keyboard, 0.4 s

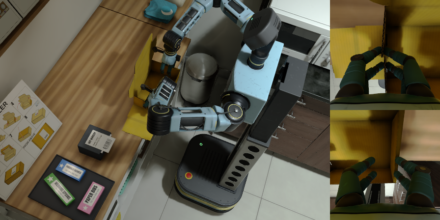R 131 1428 1117, 0 100 1, 35 -1 94, 41, tips 19 -28 131, 19 29 131, -19 29 130, -19 -28 131. L 40 1473 922, -32 94 12, 36 1 93, 0, tips 19 2 128, 19 -12 132, -19 -7 127, -19 7 127. Base. Camera 1520, 7 85 52, 100 -8 0

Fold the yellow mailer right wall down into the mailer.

R> a1 r19 x2 index 0 0 1 middle 0 -1 1 L> r23 thumb 0 15 7 index 0 -16 5 middle 0 -13 6 ring 0 13 6
